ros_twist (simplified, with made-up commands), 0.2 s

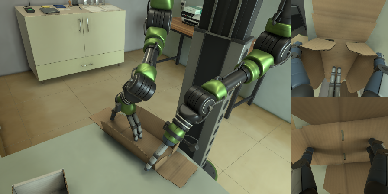R 402 -111 14, 1 0 -100, 4 100 0, 126, tips 0 -78 144, 12 78 144, -12 77 144. L 407 89 27, -1 -23 -97, 100 1 -1, 126, tips 0 94 134, 12 -92 137, -12 -99 132. Base. Camera 861 321 592, -67 -49 -56, -64 76 9

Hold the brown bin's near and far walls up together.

right_twist: {linear: {x: -0.002, y: 0.001, z: 0.001}, angular: {x: 0.00, y: 0.00, z: 0.00}}
right_gripper: {position: 0.123}
right_thumb: {thumb_x: 0.000, thumb_y: 0.000, thumb_z: 0.000}
right_index: {index_x: 0.000, index_y: 0.000, index_z: 0.000}
right_middle: {middle_x: 0.000, middle_y: 0.000, middle_z: 0.000}
left_twist: {linear: {x: -0.002, y: 0.001, z: 0.001}, angular: {x: 0.00, y: 0.00, z: 0.00}}
left_gripper: {position: 0.126}
left_thumb: {thumb_x: 0.000, thumb_y: -0.019, thumb_z: 0.013}
left_index: {index_x: 0.000, index_y: 0.021, index_z: 0.008}
left_middle: {middle_x: 0.000, middle_y: 0.026, middle_z: 0.011}
cmd_vel: {linear: {x: 0.000, y: 0.000}, angular: {z: 0.00}}
